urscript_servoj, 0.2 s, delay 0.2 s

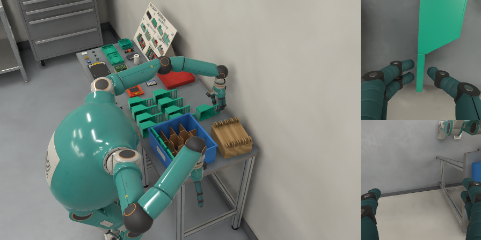R joints 106 124 -54 129 124 -101 -53, 299 -381 1042, -1 0 -100, 0 100 0, 126, tips 0 -75 146, 12 74 147, -12 74 147. L joints 118 42 -106 42 119 -78 -58, 677 213 836, -3 -1 -100, -19 98 -1, 20, tips 0 19 146, 12 -18 147, -12 -18 146. Torso joints 393. Base. Camera -25 -1134 2201, 24 67 -70, 94 -34 0
servoj([1.8491, 2.1712, -0.9473, 2.2578, 2.1635, -1.7548, -0.9246]) # right
rq_move(0) # right
set_thumb([0.000, -0.075, 0.146]) # right
set_index([0.012, 0.074, 0.147]) # right
set_middle([-0.012, 0.074, 0.147]) # right
servoj([2.0571, 0.7252, -1.8582, 0.7339, 2.0845, -1.3566, -1.0171]) # left
rq_move(215) # left
set_thumb([0.000, 0.019, 0.146]) # left
set_index([0.012, -0.018, 0.147]) # left
set_middle([-0.012, -0.018, 0.146]) # left
set_torso([0.393])
set_base([0.000, 0.000, 0.0000])

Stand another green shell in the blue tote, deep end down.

servoj([2.0181, 0.7167, -1.8478, 0.7296, 2.0679, -1.3240, -1.0191]) # left
rq_move(214) # left
set_middle([-0.012, -0.017, 0.146]) # left
set_base([0.000, 0.000, 0.0005])
